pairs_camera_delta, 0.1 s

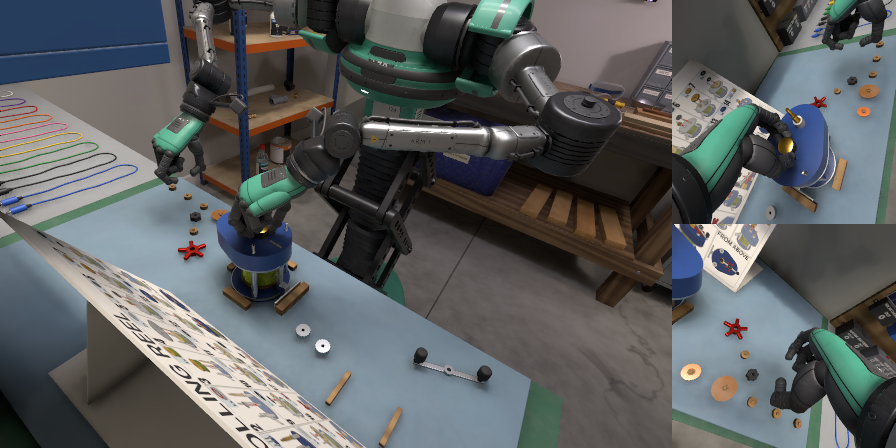R -328 -94 737, -13 79 60, -56 44 -70, 18, tips 17 24 106, 17 70 108, 7 43 74, -10 41 66, -21 39 59. L -129 6 588, -17 72 67, 96 -1 27, 20, tips 15 -30 124, 24 -65 125, 5 -65 125, -10 -43 56, -22 -42 51. Base. Camera 525, 12 -79 -60

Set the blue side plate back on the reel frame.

R: position x=+0 y=+0 z=+0 grip=+1 thumb thumb_x=+0 thumb_y=+0 thumb_z=+0 middle middle_x=+0 middle_y=+0 middle_z=-1 ring ring_x=+0 ring_y=+0 ring_z=+0 little little_x=+0 little_y=+0 little_z=-1 | L: position x=+0 y=+1 z=+0 rotation rx=+0.0 ry=+0.0 rz=-0.1 grip=+2 thumb thumb_x=+0 thumb_y=+2 thumb_z=-1 index index_x=+0 index_y=-1 index_z=-1 middle middle_x=+0 middle_y=-1 middle_z=-1 ring ring_x=+0 ring_y=+0 ring_z=+0 little little_x=+1 little_y=+0 little_z=+0 | base forward=+0 left=+0 turn_left=+0.0
